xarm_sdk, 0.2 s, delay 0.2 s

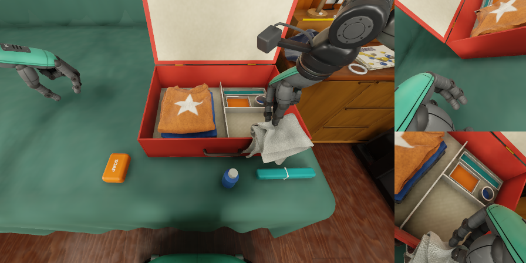R 531 -188 137, -43 0 -90, 90 0 -43, 0, tips 13 39 124, 24 51 125, 0 56 125, -10 43 56, -22 42 51. L 618 359 148, 0 0 -100, -69 73 0, 34, tips 15 -23 125, 24 -71 125, 7 -72 126, -10 -40 66, -22 -39 59. Base. Head 0 27. Camera 295 0 435, 56 0 -83, 0 -100 0
right.set_servo_cartesian([531.4, -187.8, 137.3, -154.6, 0.0, 89.8])
right.set_gripper_position(0)
right.move_thumb(12.8, 39.3, 123.9)
right.move_index(24.0, 51.2, 124.9)
right.move_middle(0.0, 56.3, 125.5)
right.move_ring(-10.0, 43.0, 55.9)
right.move_little(-21.9, 41.8, 51.0)
left.set_servo_cartesian([618.0, 358.9, 147.6, 180.0, 0.2, -136.5])
left.set_gripper_position(298)
left.move_thumb(14.6, -22.9, 124.6)
left.move_index(23.9, -71.2, 125.2)
left.move_middle(6.6, -71.7, 125.5)
left.move_ring(-10.2, -40.4, 65.7)
left.move_little(-21.6, -39.0, 59.1)
base.move(0.0, 0.0, 0.0)
head.move(-0.1, 27.4)

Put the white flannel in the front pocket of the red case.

right.set_servo_cartesian([539.1, -186.8, 130.0, -154.7, 0.1, 89.8])
right.set_gripper_position(4)
right.move_thumb(19.0, 73.5, 106.5)
right.move_index(19.2, 35.3, 117.0)
right.move_middle(5.3, 39.4, 116.4)
right.move_ring(-10.2, 43.2, 55.7)
right.move_little(-21.5, 41.8, 51.0)
left.set_servo_cartesian([618.0, 359.0, 147.6, 180.0, 0.2, -136.5])
left.move_thumb(14.8, -22.6, 124.6)
left.move_index(23.8, -71.2, 125.2)
left.move_ring(-10.3, -40.5, 64.8)
left.move_little(-21.4, -39.0, 59.2)
base.move(-0.1, 0.2, 0.0)
